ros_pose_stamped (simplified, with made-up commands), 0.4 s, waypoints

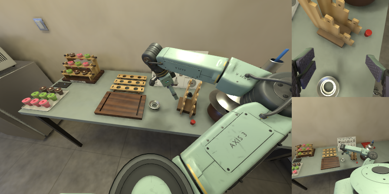R 665 -94 181, 13 -51 -85, -97 -24 0, 93. Base. Camera 237 10 550, 70 9 -71, 12 -99 0
pose: {position: {x: 0.6650, y: -0.0935, z: 0.1808}, orientation: {x: 0.759, y: -0.592, z: 0.214, w: 0.168}}
gripper: {position: 0.0935}
base: {forward: 0.0000, left: 0.0000, turn_left: 0.000}

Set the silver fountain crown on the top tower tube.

pose: {position: {x: 0.6814, y: 0.0210, z: 0.0697}, orientation: {x: 0.748, y: -0.612, z: 0.199, w: 0.165}}
base: {forward: 0.0002, left: 0.0001, turn_left: 0.000}
